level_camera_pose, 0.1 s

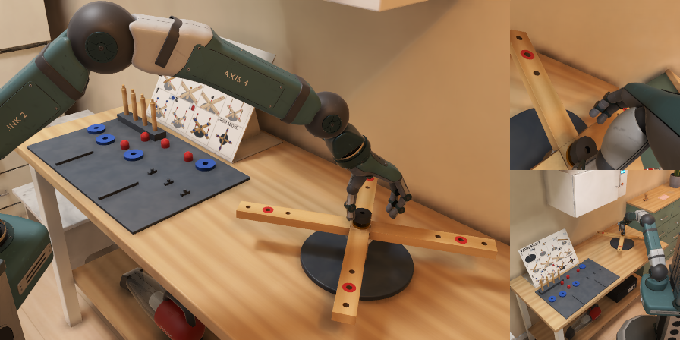R 228 538 799, 0 100 0, 99 0 16, 66, tips 9 4 124, 24 85 125, 6 84 125. Base. Camera 655, 1 49 87, 100 -1 0
R557634450500600500599500516066t500500500i500500500m500500500 B500500500

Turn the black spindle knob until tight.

R559634453500600500598500518053t507503501
